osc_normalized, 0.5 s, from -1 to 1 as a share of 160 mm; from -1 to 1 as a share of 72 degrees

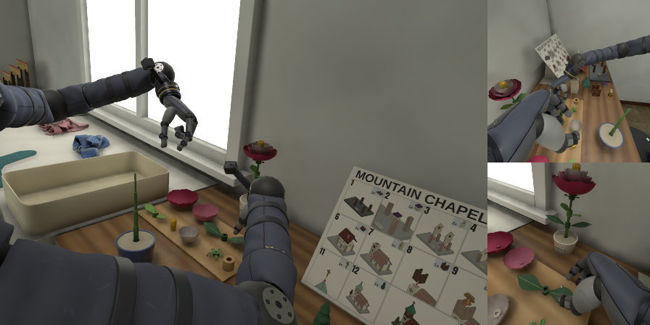R 602 111 68, -21 41 -89, 89 46 0, 16, tips 15 25 125, 15 68 125, 7 44 74, -10 40 66, -21 39 60. L 465 268 251, -41 -37 -83, -67 74 0, 16, tips 15 -25 124, 15 -69 125, 7 -43 74, -10 -40 66, -22 -39 59. Camera 200 -467 503, 52 78 -35, 85 -52 11

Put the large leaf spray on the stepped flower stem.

[-0.139, 0.201, -0.214, -0.001, 0.003, 0.000, 0.66, 0.000, 0.000, 0.000, 0.000, 0.000, 0.000, 0.000, 0.000, 0.000, 0.000, 0.000, 0.000, 0.000, 0.000, 0.000, 0.000, 0.000, 0.000, 0.000, 0.000, 0.000, 0.66, 0.000, 0.000, 0.000, 0.000, 0.000, 0.000, 0.000, 0.000, 0.000, 0.000, 0.000, 0.000, 0.000, 0.000, 0.000]
